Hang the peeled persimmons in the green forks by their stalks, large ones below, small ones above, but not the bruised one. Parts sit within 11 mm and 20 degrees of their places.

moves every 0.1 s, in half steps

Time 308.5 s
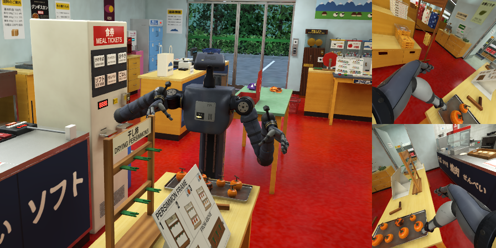C515 R474621729547562438425492435096t515488623i521606624m504606625r487607622l472604602e409637806 L610642693450552431420502560096t515512623i521394624m504394625r487393622l472396602e623688780

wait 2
Li501500500r500511501l500502501
Li502500500m501500500r500542494l502524507
Lm502500500r502564467l506554496
Lr503553448l507562468
Li501500500r502526452l504540454
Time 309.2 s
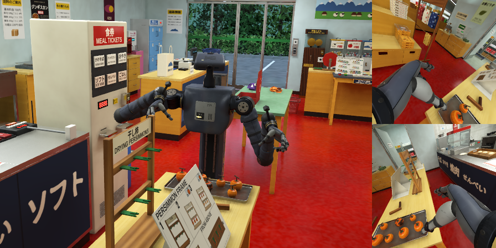C515 R474621729547562438425492435096t515488623i521606624m504606625r487607622l472604602e409637806 L610642693450552431420502560096t515512623i523394624m506394625r489456593l477448599e623688780

Ll502514464
hold
Lr500500498l501500497
R500496500 L500494500r500499499l501500498
R500482500e500484500 L500482500l501500498e500484500
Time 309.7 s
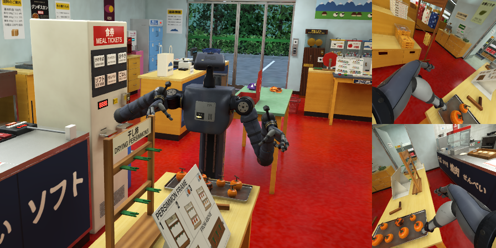C515 R474621729547562438425492435096t515488623i521606624m504606625r487607622l472604602e409637806 L610641693450552431420502560096t515512623i524395624m506394625r490460567l479462563e623688780

R500466500e500466500 L500468500e498466504
R500452500e500454500 L500454500l500500498e500454500
R501446503e500450496 L499446502e504450488
R500448500e500452496 L500448500e504452488
R500458500e501458498 L500458500l500499499e501458498
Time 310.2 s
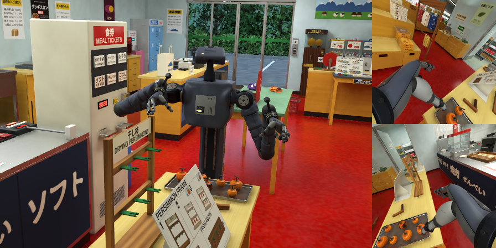C515 R474609729547562437425492435096t515488623i521606624m504606625r487607622l472604602e409626805 L610629693450552430420503560096t515512623i524395624m506394625r490460566l479462561e624677778

R500462500e500462500 L500462500e498460504
R500458500e500458500 L499458502e499458502
R500458500e499458502 L500458500e499458502
R500468500e499462506 L500468500e495462513
R500484500e498478508 L500486500e494478515
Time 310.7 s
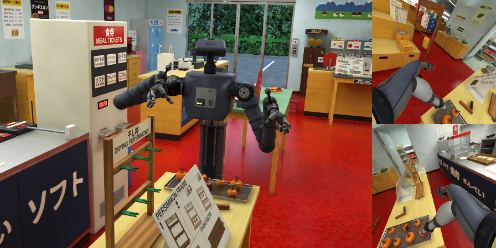C515 R474599729547562438425492435096t515488623i521606624m504606625r487607622l472604602e409615806 L610620693450552430420503560096t515512623i524395624m506394625r490460566l478461560e624666779

hold
hold
hold
hold
L512508506502502501500t500498501i500504501m500502500
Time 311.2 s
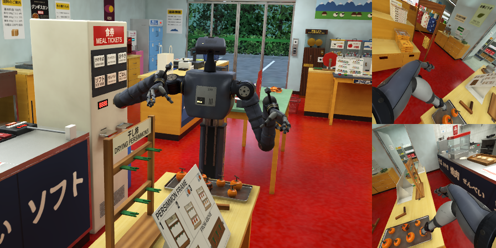C515 R474598729547562438425492435096t515488623i521606624m504606625r487607622l472604602e409614806 L610619693450552431420502560096t515512623i524395624m506394625r490460566l478461560e623665780

L525518513505502503500t500490501i500514501m500511500
L540534519511504506500t500489501i500514501m500512500
L553544523514504507500t500487501i500510500m500512500
L566554530518506509500t500495500m500505500
L572558535518508509500i500499500m501500500
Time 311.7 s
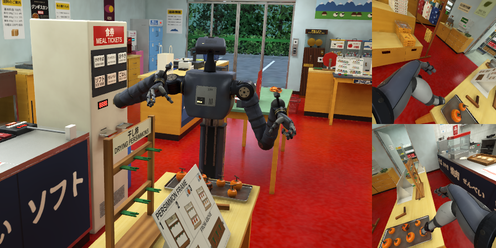C515 R474598729547562438425492435096t515488623i521606624m504606625r487607622l472604602e409614806 L619627698446555437422494562076t515499624i524409626m506407625r490460566l478461560e625667790

L575556542517508507500t500493500i500504500m500503500r500500499l501500499
L575550550515508506500t500498500i500501500l501500500
L572540560512512502500t500493500i500503500m500504500l500500499
L569526570508514497500t500501500i500499500m500501500l500500501
L562510580501514494500i500499500l500500501
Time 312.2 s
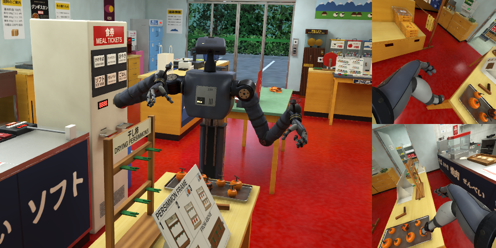C515 R474598729547562438425492435096t515488623i521606624m504606625r487607622l472604602e409614806 L640641713437560451429481568067t515493624i524412626m506411625r490460566l478461559e629665805

L554494587494516490500r500500501l501500500
L543478590490518486500
L535468588488518485500t500501500
L526466579487514486500
L520468569486512488500
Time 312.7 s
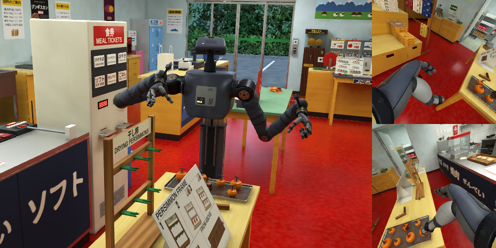C515 R474598729547562438425492435096t515488623i521606624m504606625r487607622l472604602e409614806 L651635737438564454438496579070t515496625i524411626m506410625r490460566l479461560e629662819

L513474552489510490500
L510482532492508494500
L503490515
hold
L500500500
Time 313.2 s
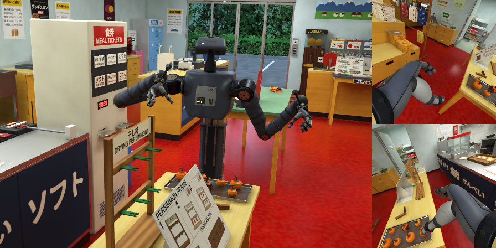C515 R474598729547562438425492435096t515488623i521606624m504606625r487607622l472604602e409614806 L654631745439564454443504582071t515496625i524411626m506410625r490460566l479461560e629661822

hold
hold
B500500496
B500500489
B500500479
L498498499 B500500471
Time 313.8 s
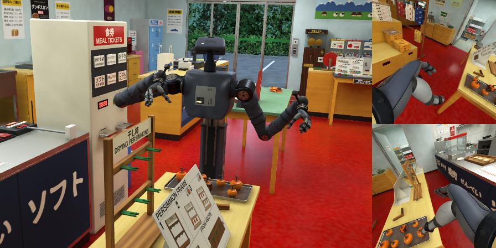C515 R470598732545562436422492438096t515488623i521606624m504606625r487607622l472604602e409614810 L650631740437564456446504584071t515496625i524411626m506410625r490460566l479461560e629661819

R497500501 B500500463
L498500499 B500500455
R499500502 L498500499 B500500448
L498500499 B500500442
R499500502 B500500436
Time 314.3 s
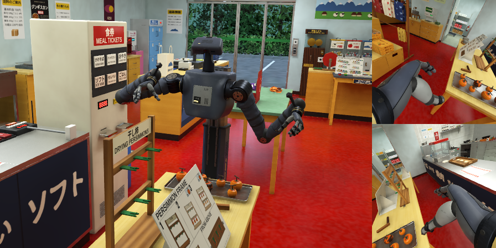C515 R452598747532562429412492453096t515488623i521606624m504606625r487607622l472604602e407614834 L631631722430564469462504593071t515496625i524411626m506410625r490460566l479461560e625661805

R499500502 B500500431
R499500502 B500500426
B500500422
L498500499 B500500419
B500500417
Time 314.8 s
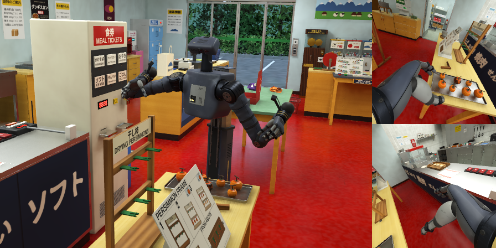C515 R432598776511562422402492480096t515488623i521606624m504606625r487607622l472604602e412614872 L596631701424564490490504599071t515496625i524411626m506410625r490460566l479461560e614661783

L500500500500502500500 B500500416
B500500415
B500500415
B500500416
B500500419
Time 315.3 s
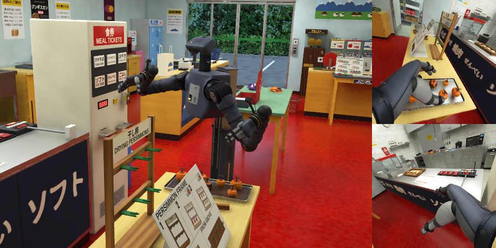C515 R419598813487562423401492511096t515488623i521606624m504606625r487607622l472604602e430614910 L553631692425564514522504597071t515496625i524411626m506410625r490460566l479461560e595661763

B500500422
B500500425
B500500429
B500500435
B500500441
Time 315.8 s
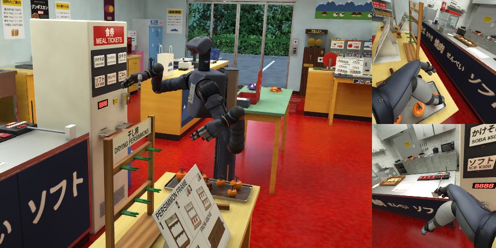C515 R418598846467562429407492536096t515488623i521606624m504606625r487607622l472604602e455614937 L516631694431564533546504588071t515496625i524411626m506410625r490460566l479461560e575661752

B500500448
L503500499 B500500455
B500500463
L503500499500498500500 B500500470
R499500497 B500500478
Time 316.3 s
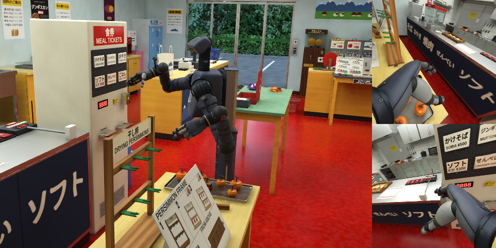C515 R422598864457562434413492549096t515488623i521606624m504606625r487607622l472604602e473614950 L496631699436564543558504581071t515496625i524411626m506410625r490460566l479461560e562661748

B500500487
R499500497 B501500496
L503500499 B509500507
B523500520
B538501533
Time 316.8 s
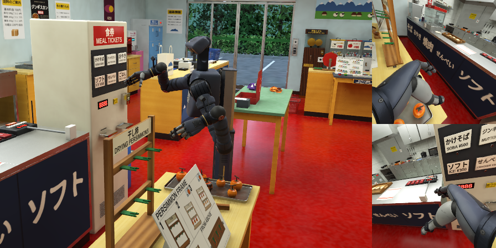C515 R419598862457562434413491549096t515488623i521606624m504606625r487607622l472604602e468614949 L495631699435564542557504582071t515496625i524411626m506410625r490460566l479461560e558661748

R486506497 B550502543
L492502498 B557503548
B558503548
R504498497 B555502544
B547502537
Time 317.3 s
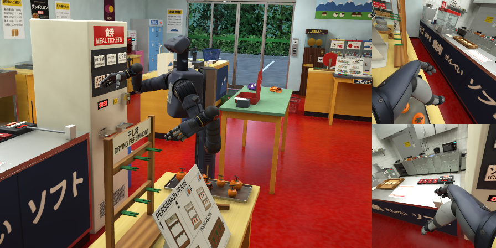C515 R385599838469562428406492533096t515488623i521606624m504606625r487607622l472604602e421614932 L488631690430564531543504590071t515496625i524411626m506410625r490460566l479461560e543661749

B534501528
R505498503 B519500516
L505498503
B501500501
L504498502 B501500501
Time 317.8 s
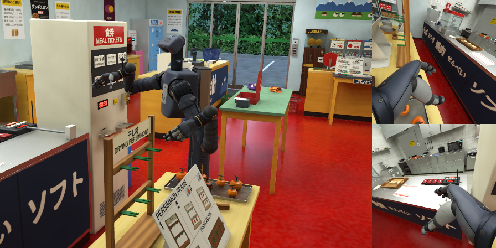C515 R377598829473562426404492528096t515488623i521606624m504606625r487607622l472604602e406614925 L487631687428564527538504592071t515496625i524411626m506410625r490460566l479461560e538661749

R497502501 B502500502
B504500504
B505500505
R502498501 B505500505
B506500505
